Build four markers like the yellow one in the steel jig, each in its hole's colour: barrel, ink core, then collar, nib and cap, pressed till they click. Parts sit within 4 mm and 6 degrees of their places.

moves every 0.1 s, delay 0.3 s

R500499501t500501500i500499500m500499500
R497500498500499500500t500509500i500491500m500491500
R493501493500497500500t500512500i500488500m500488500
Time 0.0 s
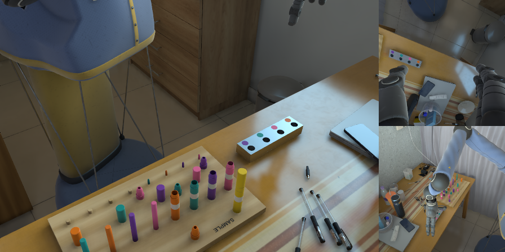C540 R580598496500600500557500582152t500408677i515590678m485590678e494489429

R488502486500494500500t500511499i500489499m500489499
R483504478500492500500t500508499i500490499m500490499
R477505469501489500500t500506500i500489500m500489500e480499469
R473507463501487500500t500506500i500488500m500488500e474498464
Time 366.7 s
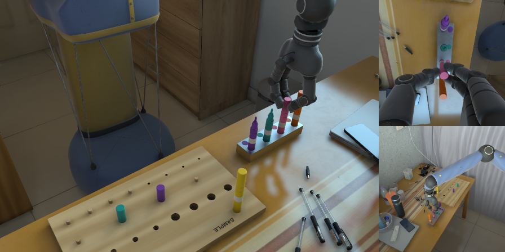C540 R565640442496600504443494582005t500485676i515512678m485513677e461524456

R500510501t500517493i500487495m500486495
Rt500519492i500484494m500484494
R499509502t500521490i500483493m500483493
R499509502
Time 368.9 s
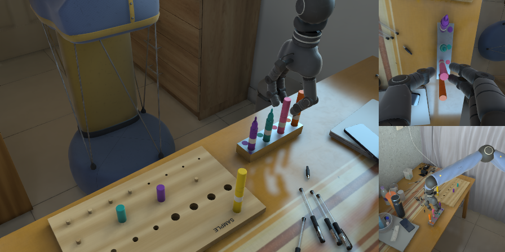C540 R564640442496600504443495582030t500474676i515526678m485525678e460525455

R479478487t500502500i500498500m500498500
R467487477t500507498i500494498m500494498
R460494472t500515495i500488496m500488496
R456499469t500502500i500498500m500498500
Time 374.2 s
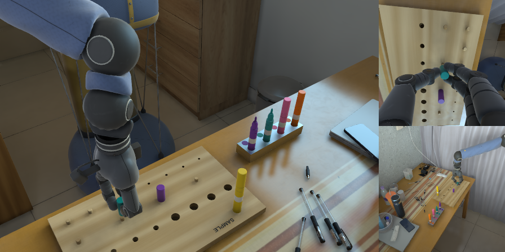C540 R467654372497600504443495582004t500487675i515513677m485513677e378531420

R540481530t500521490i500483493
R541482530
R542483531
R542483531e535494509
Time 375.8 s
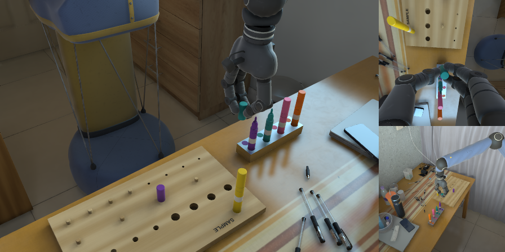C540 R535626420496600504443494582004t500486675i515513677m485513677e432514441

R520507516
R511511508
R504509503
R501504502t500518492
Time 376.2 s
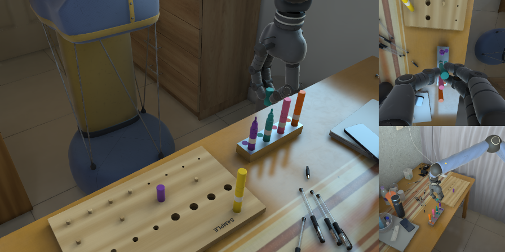C540 R551625432496600504443494582004t500486675i515513677m485513677e447512451

hold
R499500502
hold
R500500501
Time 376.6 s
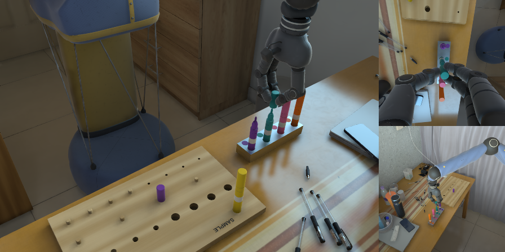C540 R554629434496600504443494582004t500486675i515513677m485513677e450515452

Rt500517492i500486494m500485493
hold
hold
R500501502m500485494
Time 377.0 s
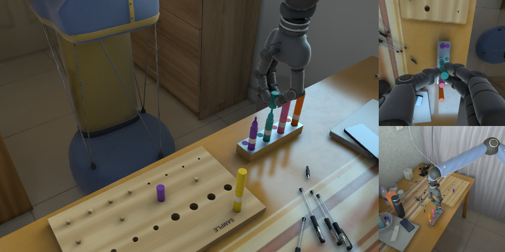C540 R554630434496600504443495582004t500486675i515513677m485513677e450515451

R500503502
R500505501
R500506501
R500507501
R500507502
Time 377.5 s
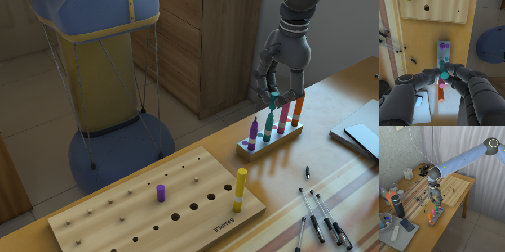C540 R554631434496600504443495582004t500486675i515513677m485513677e450516451

R500506502
R500506502
R501507501
R501507501
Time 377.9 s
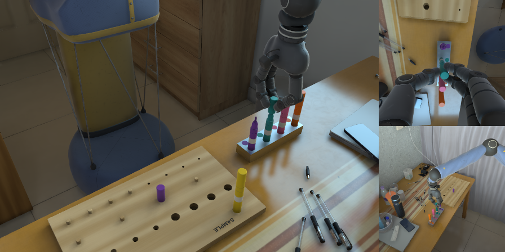C540 R554634434496600504443494582004t500486675i515513677m485513677e450518450

R500507501t500516493i500487495
R500507501
R500507501
R500507502
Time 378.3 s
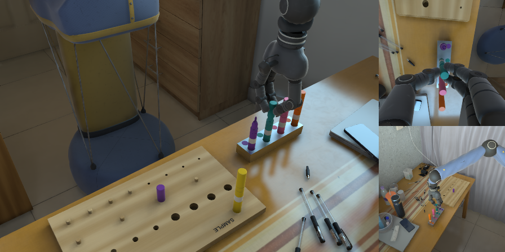C540 R554637434496600504443494582004t500486675i515513677m485513677e451520450

R500507502
R500510502
R500511501
R500512501t500517492m500487495
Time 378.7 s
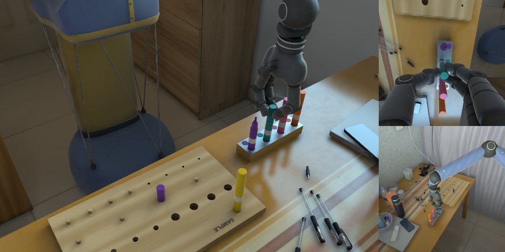C540 R554640434496600504443495582004t500486675i515513677m485512677e451522449

hold
Rt500518491i500486494m500486494
Rt500519491i500484494m500484494
Rt500521490i500483493m500483493
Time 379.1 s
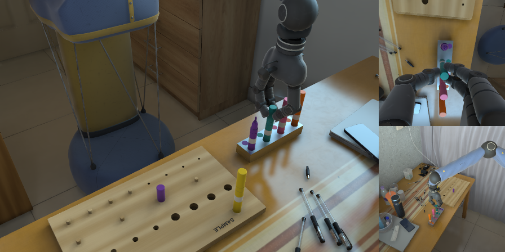C540 R554641434497600504443495582004t500486675i515513677m485512677e451523449

Rt500524488i500481492m500481492
R498507502
R498504502t500518491i500485494m500485494
R499501502t500506497i500495498m500495498
R499499503t500499500i500501500m500501500
Rt500498500i500502500m500502500
R499499502t500497500i500503500m500503500
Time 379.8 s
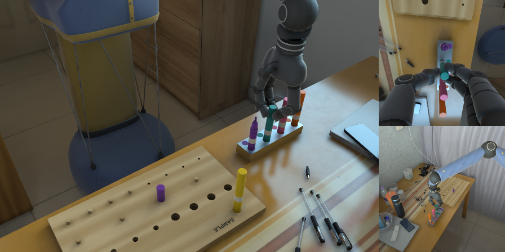C540 R554641434497600504443495582003t500487675i515513677m485512676e451523449

Rt500497500i500504500m500504500
Rt500490501i500510501m500511501
Ri500511501m500512501
Ri500507501m500507501
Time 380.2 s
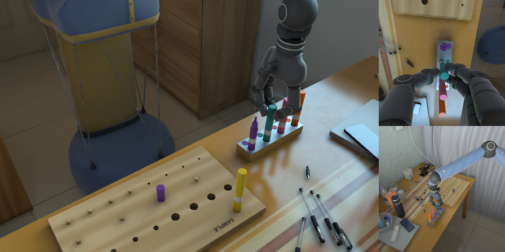C540 R554641434496600504443494582009t500484675i515515677m485515677e451522449

Rt500497501i500502501
R500495501
R500490501
R501480502
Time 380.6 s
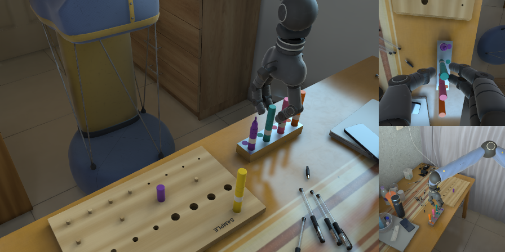C540 R554641434496600504443495582029t500474676i515526678m485526678e451522449

R499473501t500503500i500497500m500497500
R491473495t500506498i500494498m500496499
R480478487t500502500i500497500m500498500e486486497
R469488479t500506498i500494498m500495499
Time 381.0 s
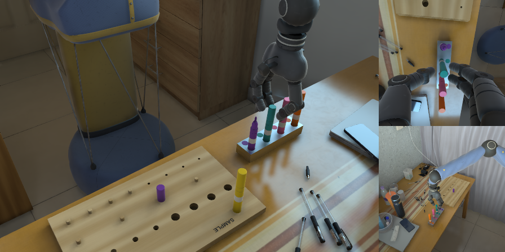C540 R554636434496600504443495582030t500473677i515526678m485526678e450520449

R461496473t500513496i500490497m500490497
R457503470t500498501i500502501m500500501
R456506469i500505502
R456508470t500492503
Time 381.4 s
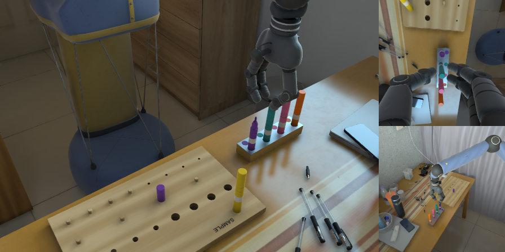C540 R546628429497600504443495582022t500478676i515521678m485522677e442513448

R456509470e469502484
R457510470
R457511470
R457512470
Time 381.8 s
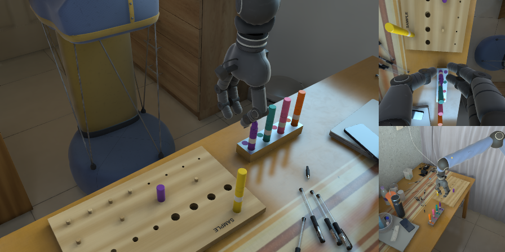C540 R527630415497600504443495582022t500477676i515521678m485521678e426513438

R457513471
R458515471e473508489
R460517472e473517486
R465519476e474525484
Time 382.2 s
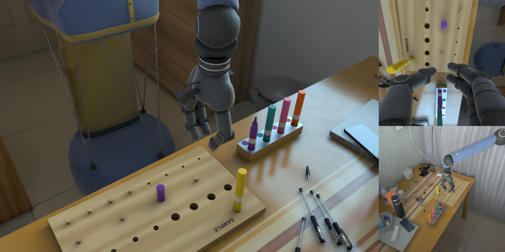C540 R508635401497600504443495582023t500476677i515522678m485522678e410514432

R471521481e480524486
R482518488
R491515495
R497509499
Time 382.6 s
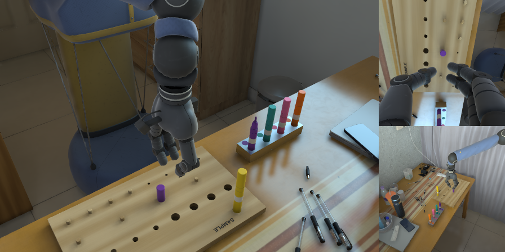C540 R491643389497600504443495582023t500476677i515522678m485522678e397520426

R500504501
R500501502
R500501502
hold
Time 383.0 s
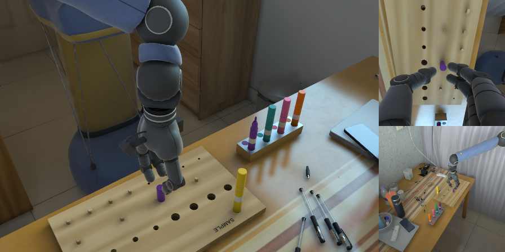C540 R486650385496600504443494582023t500476677i515522678m485522678e394525424

hold
hold
hold
hold
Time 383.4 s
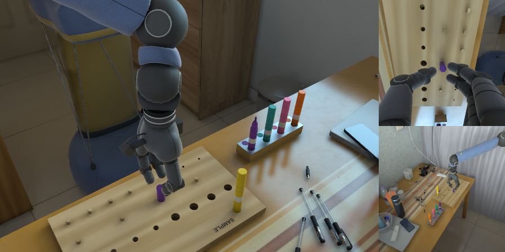C540 R486651385496600504443495582023t500476677i515522678m485522678e393525423

R500504501
R500509501
R500513501
R500514501
R500512501
R500509501t500505500i500496500m500495500e501515496
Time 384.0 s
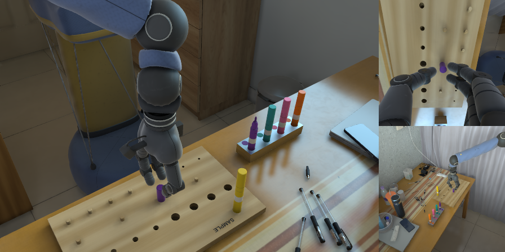C540 R486654385496600504443494582023t500476677i515522678m485522678e394527423

R500505501i500495500e501514496
R499502501t500506500i500495500m500494500e501508498
Rt500505500i500495500m500494500
Rt500503499i500497499m500497499
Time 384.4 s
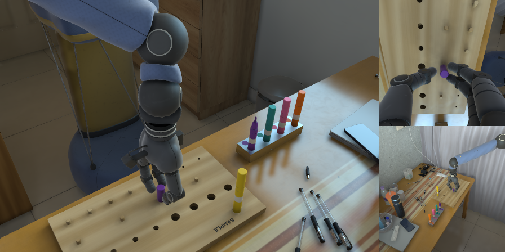C540 R486659385496600504443495582022t500477677i515521678m485521678e394531422

Rt500513494i500489496m500490496
Rt500518492i500486494m500486494
Rt500516493i500488495m500488495
R500495501m500488495
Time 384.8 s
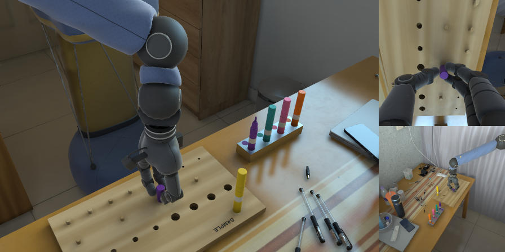C540 R486660385496600504443495582010t500483677i515516678m485515678e394532421

R501490502t500514494
R503481503i500489496
R507473506t500513494
R516468513
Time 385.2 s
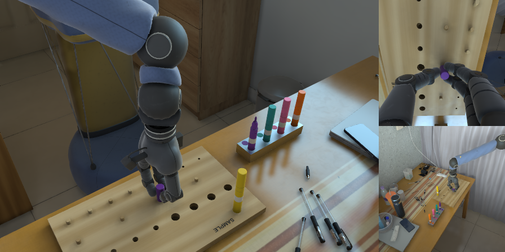C540 R486660385496600504443495582005t500486675i515514677m485513677e394532421

R526468520
R534470525
R537472527e531488511
R538475529e533489512
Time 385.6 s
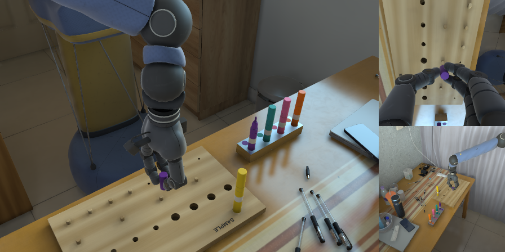C540 R489650387497600504443495582005t500486675i515514677m485513677e395527423

R539476529e534491513
R539478529
R539479529
R540481529
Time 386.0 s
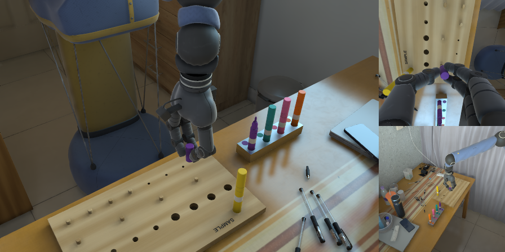C540 R504639398496600504443495582005t500486675i515514677m485513677e406520428

R541482530e538494518
R540484530e540486524
R539486529e539487525
R534493526
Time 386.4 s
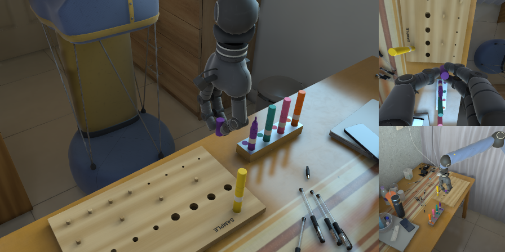C540 R521630410496600504443495582005t500486675i515514677m485513677e420517434

R528501521
R517507514
R508510507
R502508503
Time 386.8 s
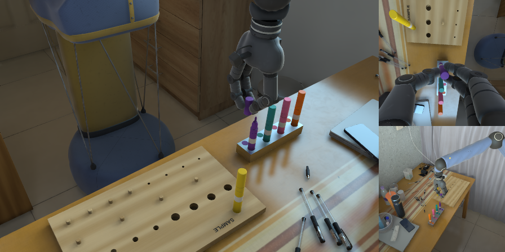C540 R538625422496600504443495582005t500486675i515514677m485513677e435512444

R501503502
R500501502
hold
R500500501
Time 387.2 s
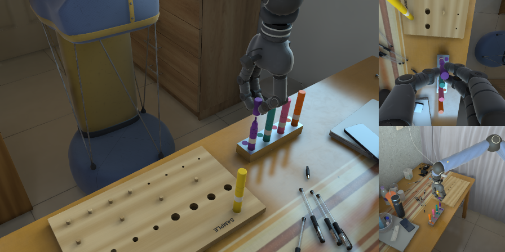C540 R542629426496600504443494582005t500486675i515514677m485513677e439515445

hold
hold
hold
hold
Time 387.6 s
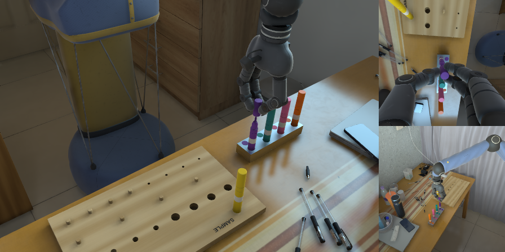C540 R543630426496600504443495582005t500486675i515514677m485513677e439515444

R500501501
R500503501
R500505501
R500506502
R500507502
R500507502
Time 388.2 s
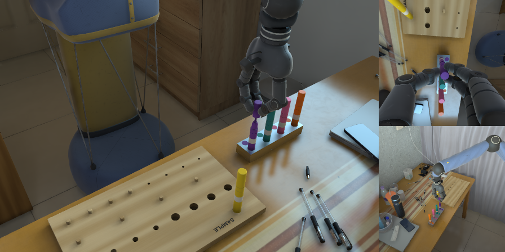C540 R542631426496600504443495582005t500486675i515514677m485513677e439516444

R500507501
R500506501
R500506501
R500507501
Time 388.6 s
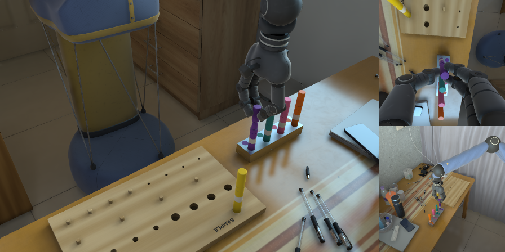C540 R542635426496600504443494582005t500486675i515514677m485513677e440518443

R500507501
R500507502
R500507502
R500507502
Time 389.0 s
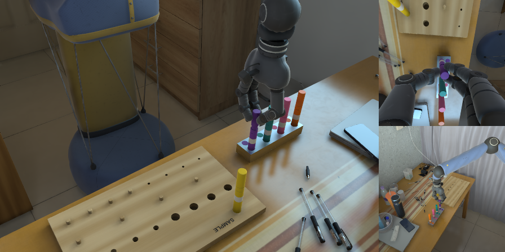C540 R542638426496600504443495582005t500486675i515514677m485513677e440520442

R500507501i500488495
R500510501t500516493i500486494m500486495
R500511501t500519491i500484493m500484493
R500511501t500522489i500483493m500483493
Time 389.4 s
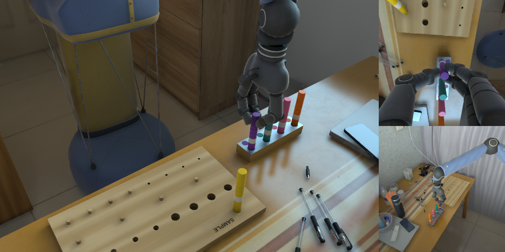C540 R542640426496600504443495582005t500486675i515514677m485513677e440522442

Rt500523489i500482493m500482493
R500510502t500524488i500481492m500481492
Ri500480492
R499510502
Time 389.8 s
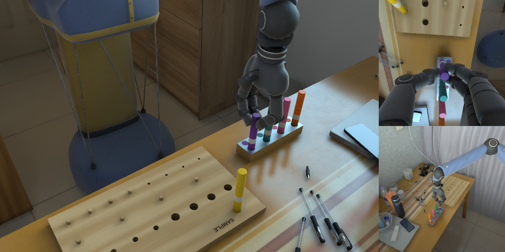C540 R542641425497600504443495582003t500487674i515513676m485512676e441523442

hold
R499507502
R499504502t500519491i500485494m500485494
R499502502t500507497i500495498m500495498
R499500502t500499500i500501500m500501500
Rt500498500i500502500m500502500
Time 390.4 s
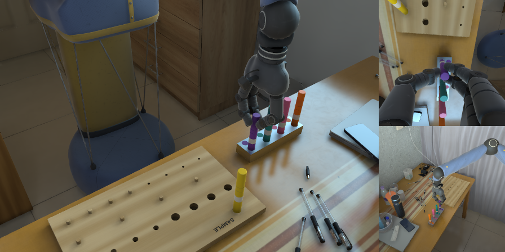C540 R543641425497600504443495582003t500487674i515513676m485512676e441523442

R500500503t500497500i500502500m500503500
Rt500496500i500504500m500504500
Rt500490501i500509501m500510501
Rt500490501i500511501m500511501
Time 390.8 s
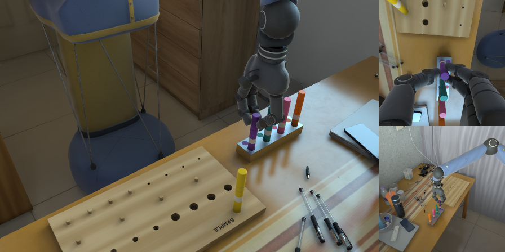C540 R542641425496600504443494582007t500485675i515515677m485514677e440522442

R500498501t500493501i500506501m500507501
R500498501
R500494501
R500489501
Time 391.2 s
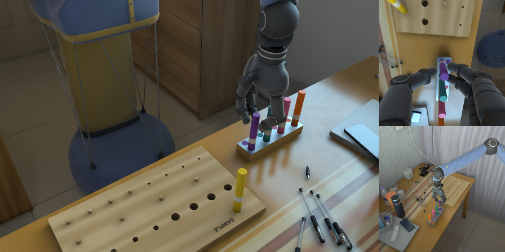C540 R542641426496600504443494582025t500476676i515523677m485523677e440522442

R500481501
R500474502t500495500i500505500m500505500e502486508
R498466503t500486500i500513500m500513500
R496461504t500479500i500521500m500521500
